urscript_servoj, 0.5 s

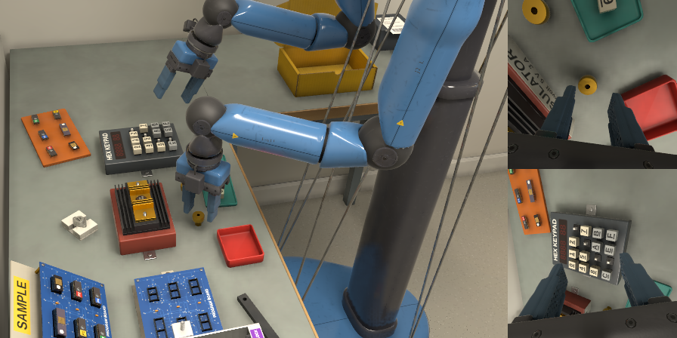R joints 2 -21 127 -2 -80 -106, 399 -235 147, 45 -5 -89, -87 -25 -42, 67. L joints -27 0 96 -1 -94 77, 402 57 52, 3 1 -100, -76 64 -2, 42. Torso joints 761. Base. Camera 633 949 895, -28 -73 -62, -95 29 8
servoj([0.0411, -0.3663, 2.2227, -0.0291, -1.3932, -1.8588]) # right
rq_move(74) # right
servoj([-0.4680, -0.0065, 1.6715, -0.0168, -1.6430, 1.3371]) # left
rq_move(141) # left
set_torso([0.761])
set_base([0.000, 0.000, 0.0000])

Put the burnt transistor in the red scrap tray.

servoj([-0.3172, -0.2119, 2.0722, -0.1767, -1.4025, -2.0229]) # right
servoj([-0.2856, -0.1779, 2.0056, -0.1079, -1.6567, 0.2404]) # left
rq_move(149) # left
set_base([0.000, 0.000, -0.0001])
